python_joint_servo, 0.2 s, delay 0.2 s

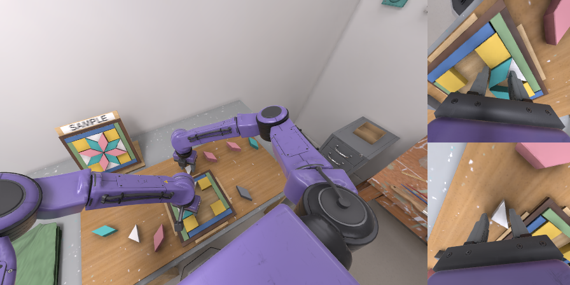R joints 81 35 74 88 -74 -81 -56, 521 -155 40, 0 0 -100, -72 -69 0, 46. L joints 103 -6 53 101 -67 -58 67, 336 -69 52, 0 0 -100, 76 65 0, 43. Torso joints 808. Base. Camera 115 -42 719, 53 -34 -77, -54 -84 0
right.servo_j([1.408, 0.618, 1.292, 1.532, -1.299, -1.412, -0.971])
right.gripper.move(0.046)
left.servo_j([1.803, -0.107, 0.921, 1.769, -1.165, -1.017, 1.164])
left.gripper.move(0.043)
torso.move(0.808)
base.move(0.000, 0.000, 0.000)

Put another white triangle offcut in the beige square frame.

right.servo_j([1.417, 0.625, 1.292, 1.546, -1.292, -1.420, -0.972])
right.gripper.move(0.023)
left.servo_j([1.814, -0.099, 0.922, 1.780, -1.160, -1.017, 1.170])
left.gripper.move(0.048)
